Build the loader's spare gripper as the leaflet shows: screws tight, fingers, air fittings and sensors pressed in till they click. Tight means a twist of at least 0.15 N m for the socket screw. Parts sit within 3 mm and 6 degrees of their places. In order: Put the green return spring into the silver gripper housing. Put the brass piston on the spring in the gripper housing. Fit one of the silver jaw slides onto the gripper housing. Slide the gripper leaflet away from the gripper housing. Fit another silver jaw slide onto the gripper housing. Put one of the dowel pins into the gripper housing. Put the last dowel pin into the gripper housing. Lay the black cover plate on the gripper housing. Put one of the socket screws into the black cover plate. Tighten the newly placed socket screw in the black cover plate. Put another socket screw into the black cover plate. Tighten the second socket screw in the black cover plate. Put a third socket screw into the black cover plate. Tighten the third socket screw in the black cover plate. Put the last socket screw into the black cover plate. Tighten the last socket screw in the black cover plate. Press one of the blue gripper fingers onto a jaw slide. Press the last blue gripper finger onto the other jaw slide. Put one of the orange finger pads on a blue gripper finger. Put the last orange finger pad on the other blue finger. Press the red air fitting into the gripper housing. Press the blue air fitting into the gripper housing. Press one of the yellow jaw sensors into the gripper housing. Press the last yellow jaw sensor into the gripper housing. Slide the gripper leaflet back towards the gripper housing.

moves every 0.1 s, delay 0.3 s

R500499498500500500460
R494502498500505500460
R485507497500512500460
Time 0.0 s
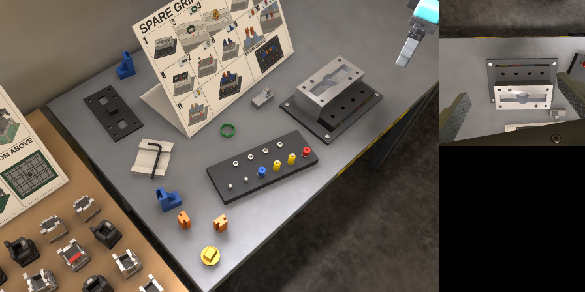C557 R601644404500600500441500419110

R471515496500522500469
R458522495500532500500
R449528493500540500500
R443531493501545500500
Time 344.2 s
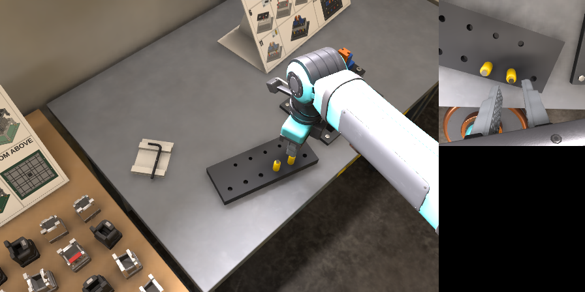C557 R544688370500600501555499583026

R501519498
R501511499
hold
R500500499
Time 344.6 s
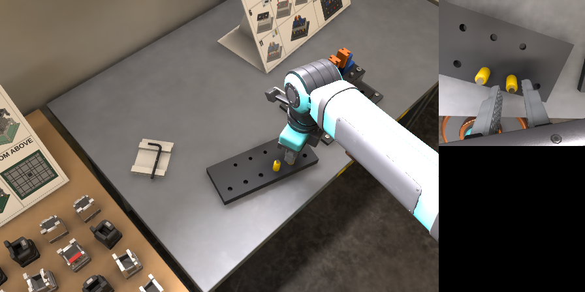C557 R544696370500600501555499583026

hold
hold
R500499499500500500474
hold
hold
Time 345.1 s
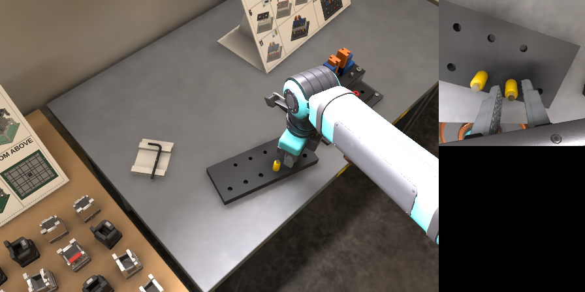C557 R544698370500600501555499583026

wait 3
R500493499
R500482499
R501471500
R503465501
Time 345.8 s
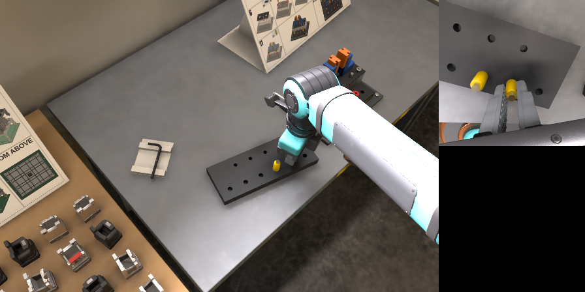C557 R544698370500600500555500583014

R511467509
R522472521500499500500
R534480534
R543487545
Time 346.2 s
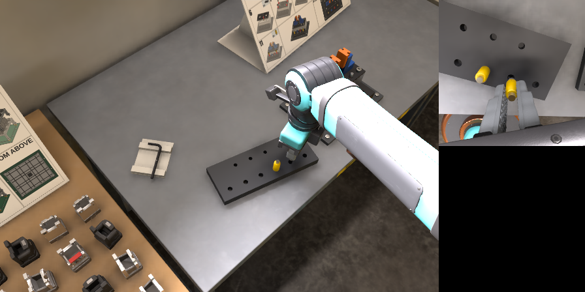C557 R545690370500600501555499583014

R548493550
R550498551
R547502547501499500500
R540506540
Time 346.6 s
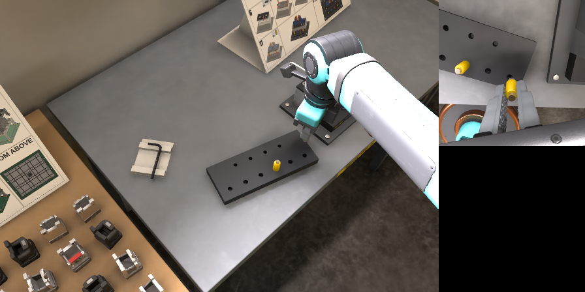C557 R555684381500600500554500584014

R530509529
R518512517
R508510507500500499500
R503506501
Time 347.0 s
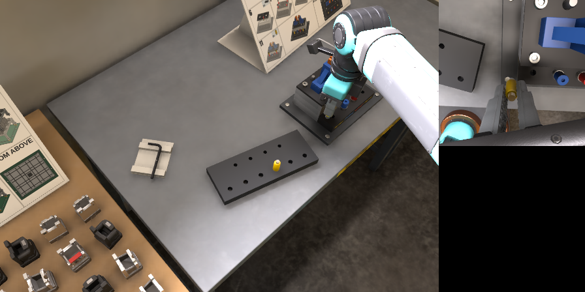C557 R568684395499600500554500584014

hold
hold
R500499499
hold
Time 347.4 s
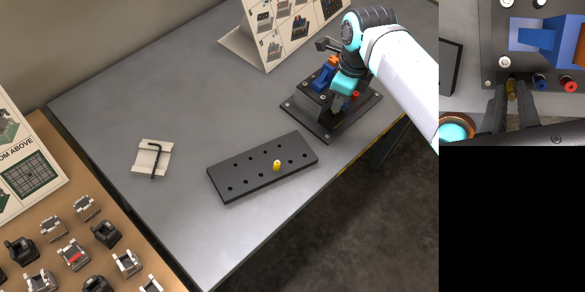C557 R573688400500600500553500585014

hold
R500500499
R500502499
R501504499
R501505499
R501505499
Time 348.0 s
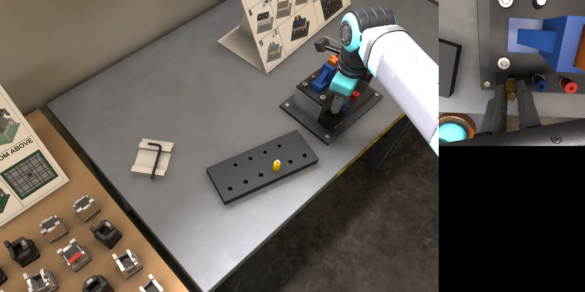C557 R573688400500600500553500585014

R500505499
R500505498
R500505498
R500505498
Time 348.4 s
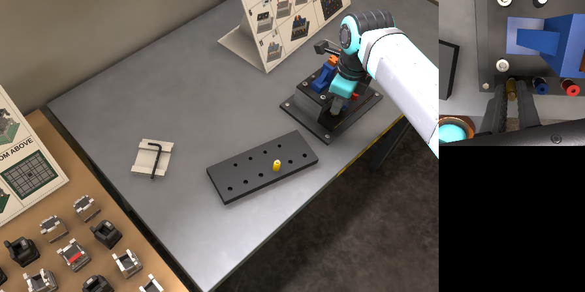C557 R573691400500600500553500585014

R500506499
R500506499
R500505499
R500505499
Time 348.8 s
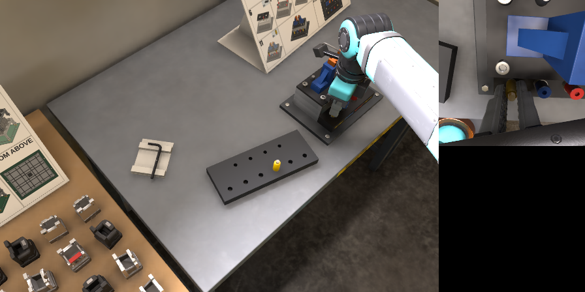C557 R573693400500600500553500585014

R500506499
R500509499
R500511499
R500499499
hold
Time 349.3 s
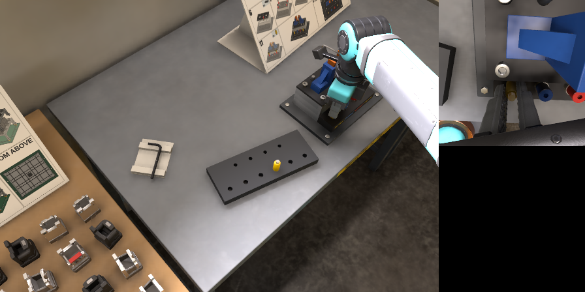C557 R573694400500600500553500585014

hold
hold
hold
hold
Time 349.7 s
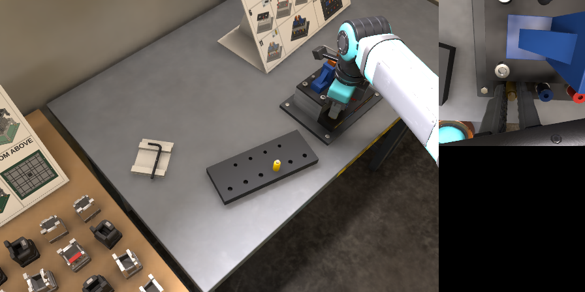C557 R573694400500600500553500585014

hold
R500497499
R500496499
hold
hold
hold
hold
hold
R500498499
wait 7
R500499499500500500511
hold
hold
hold
R501495498
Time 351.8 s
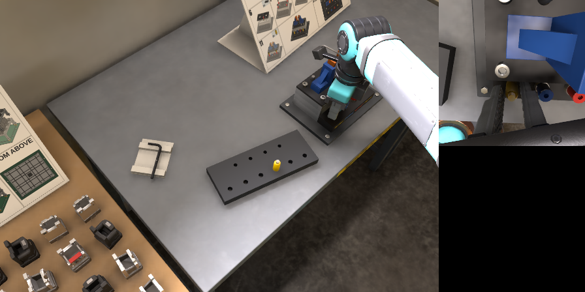C557 R573694400500600500553500585025

R501484499
R500473499501500500500
R500467499
R497468496
R490474489
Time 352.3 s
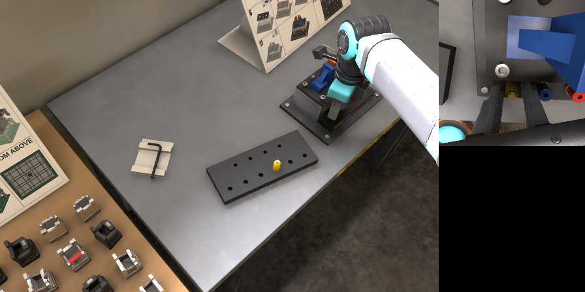C557 R573692400500600500553500585025

R479481480
R466487467500501500500
R456491458
R449494451
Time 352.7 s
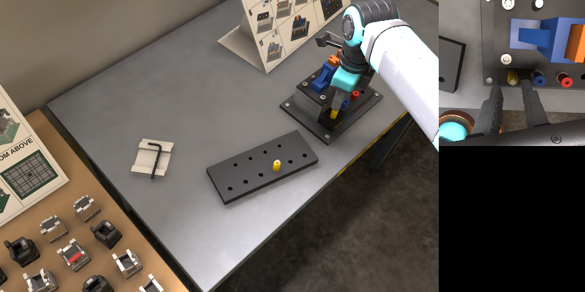C557 R572683399500600500553499585025

R447497450
R446500449
R448503450500501501500
R453508454
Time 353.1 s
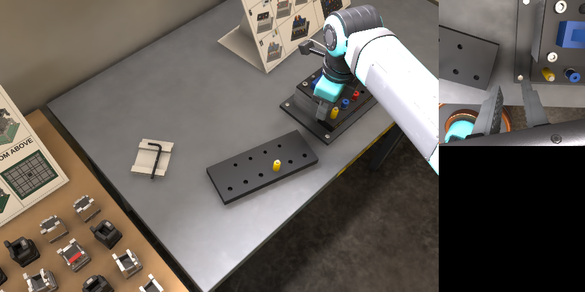C557 R557680386501600501554499584025

R460512462
R473516474
R484517485
R494512493
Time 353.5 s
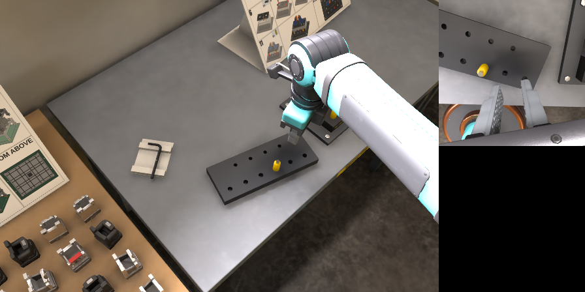C557 R542681372501600501555499584025

hold
hold
hold
R500500499500500500503
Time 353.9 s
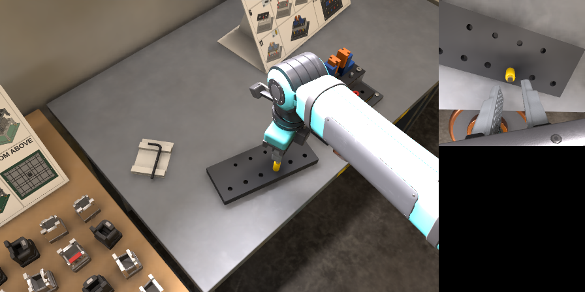C557 R535687365500600501555499584025

R500506499
R500514499
R500521499
R501524499
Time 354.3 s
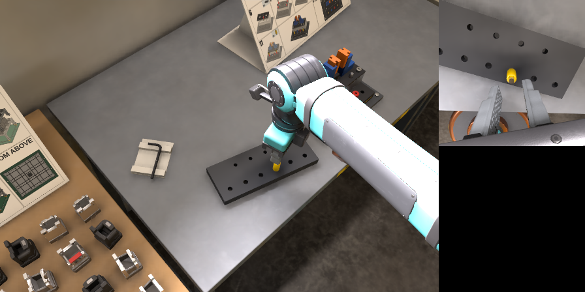C557 R535687365500600501555499584028

R501523499
R501519498
R500511499
R500505498
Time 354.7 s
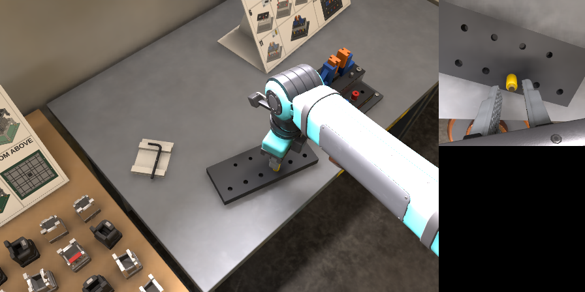C557 R535694365500600501555499584028

hold
hold
hold
R500498499500500500472
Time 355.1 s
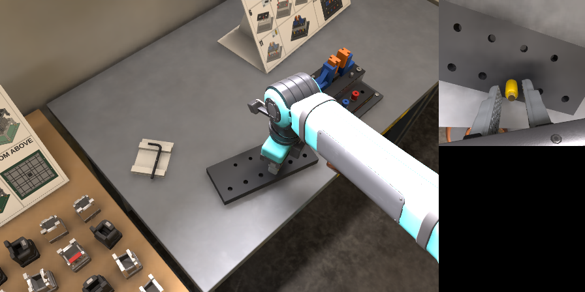C557 R535698365500600501555499584028

hold
hold
hold
hold
hold
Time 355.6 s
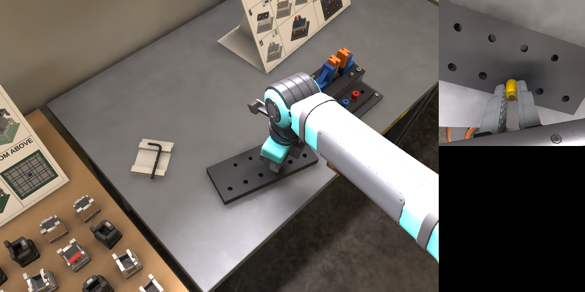C557 R535698365500600500555500584014

R501497499
R500489499
R501478499
R502466501
R506459504
R514458512
R524461521500499500500
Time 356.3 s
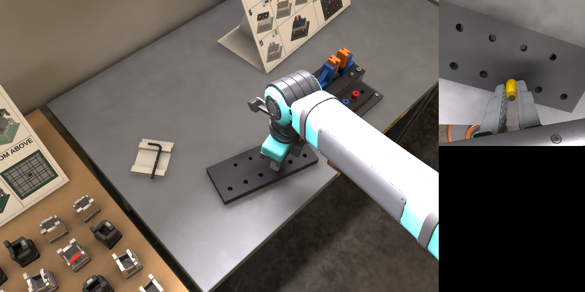C557 R535694365500600500555500584014

R536469531
R544476539500498500500
R549484543
R551489545500498500500
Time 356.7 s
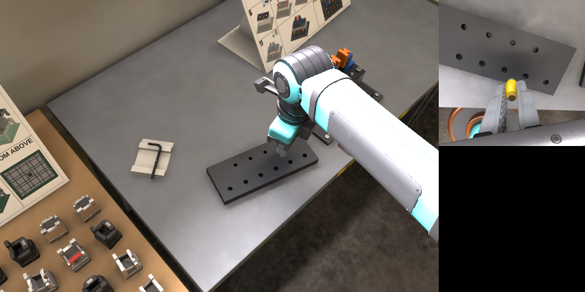C557 R539683369500600500555500584014

R552493545501498499500
R552496545501498499500
R552498545501498499500
R552500545501498499500
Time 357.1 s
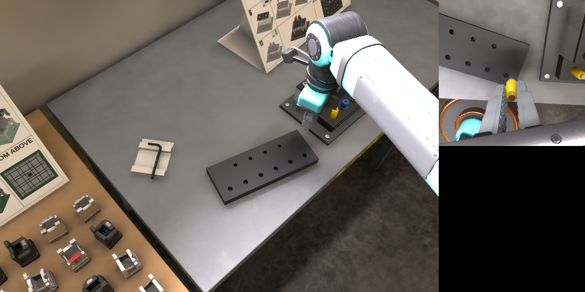C557 R555676384499600500553501585014

R552502546501498499500
R552504546501498499500
R551509545500498500500
R549513543500498500500
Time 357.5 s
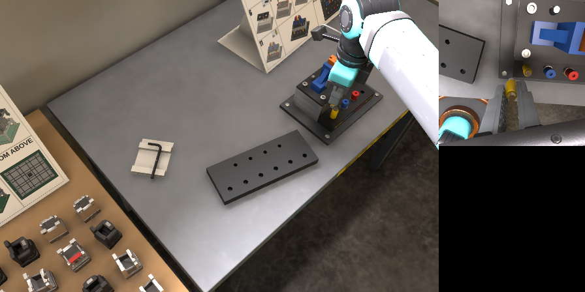C557 R570676397500600500551500586014

R542520536
R532524528501499499500
R520524516
R510521507
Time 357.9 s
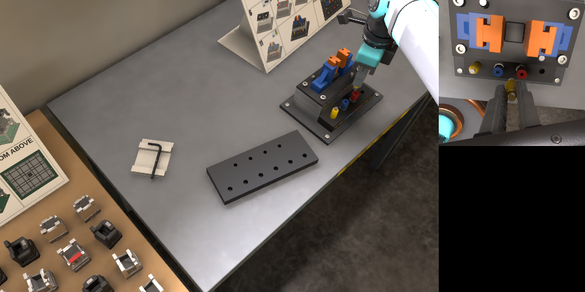C557 R587678412499600500549501587014

R503513501
hold
R500501499
hold
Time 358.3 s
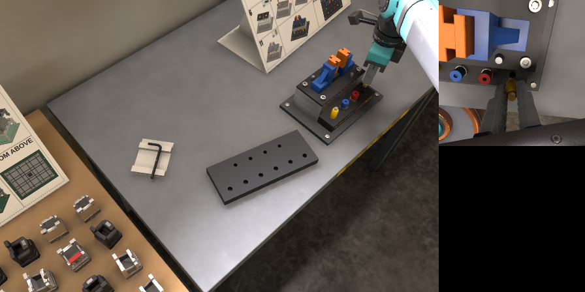C557 R595687420500600500548500588014

hold
R500500499
R500501499
R500503499
R501504498
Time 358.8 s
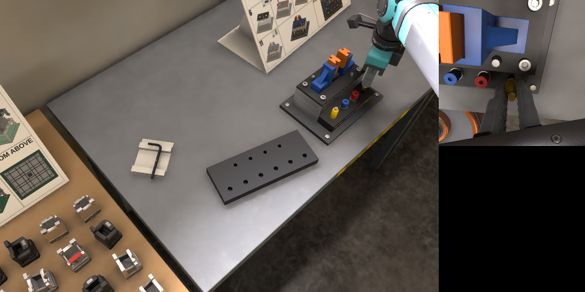C557 R595688420500600500548500588014

R501505498
R501505498
R500505499
R500505499500499500500
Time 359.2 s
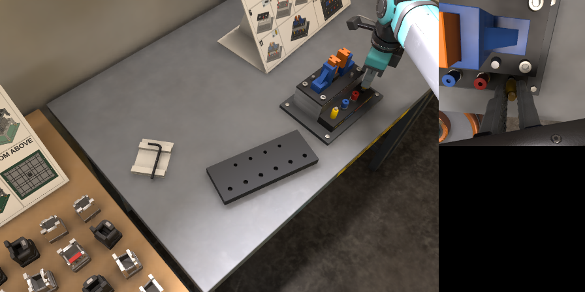C557 R595690420500600500548500588014

R500505499
R500505499
R500506499
R500506499
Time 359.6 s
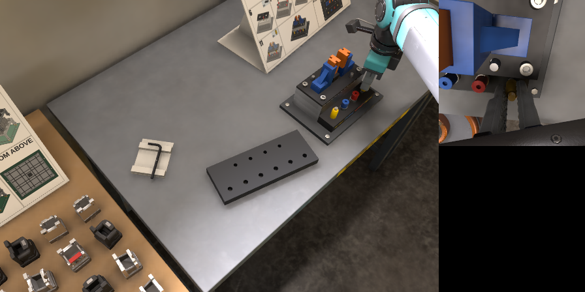C557 R595692420500600500547500588014

R500506499
R500505499
R500508499
R500510499
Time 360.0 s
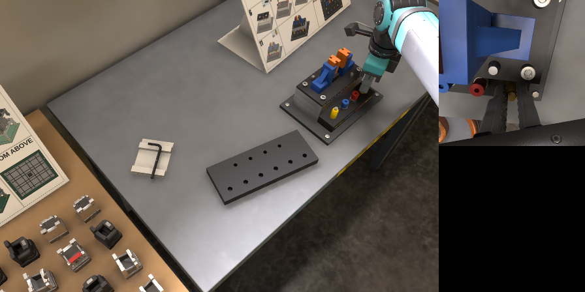C557 R595694420500600500547500588014

R500512499
R500513499
R500499499500500500500
hold
hold
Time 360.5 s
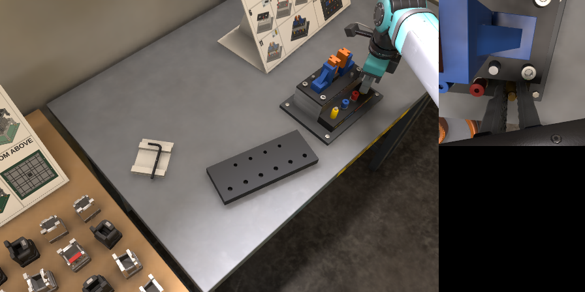C557 R595694420500600501547499588014

hold
hold
hold
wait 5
R500497499
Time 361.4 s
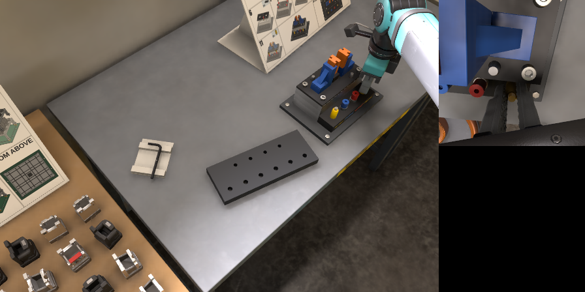C557 R595694420500600500547499588014

R500496499
hold
hold
hold
hold
hold
R500498499
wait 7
R500498499500500500511
hold
hold
hold
R501496498
R501486499
R500472499
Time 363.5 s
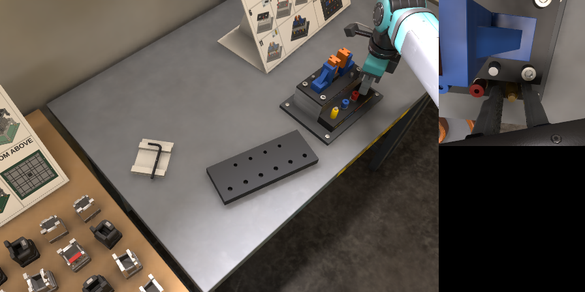C557 R595694420500600500547500588025

R499455500
R496443500499498498500
R488437502497495494500
R479438505495490490500
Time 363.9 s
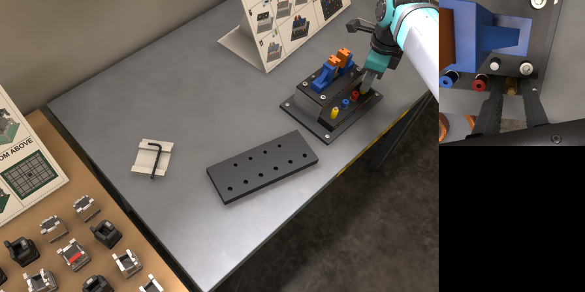C557 R595690420500600500547500588025

R468446509493486484500
R462455512492482480500
R457466514493480478500
R455474515494480477500
